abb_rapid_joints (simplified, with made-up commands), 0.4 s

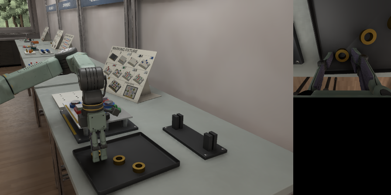R joints -6 105 85 113 74 88 -98, 497 -355 886, 0 0 -100, -18 -98 0, 52. Torso joints 615. Base. Camera 179 -1015 1305, 59 74 -31, 78 -63 0
MoveAbsJ [-5.6,105.5,85.1,112.8,74.0,88.4,-97.5], v10, fine, tool0;
g_MoveTo 52.2;
Set_torso [615.2];
Set_base [0.0,0.0,0.0];

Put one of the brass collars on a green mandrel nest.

MoveAbsJ [-5.6,105.4,85.2,113.0,74.1,88.2,-97.6], v10, fine, tool0;
g_MoveTo 26.1;
Set_base [0.1,-0.2,0.0];
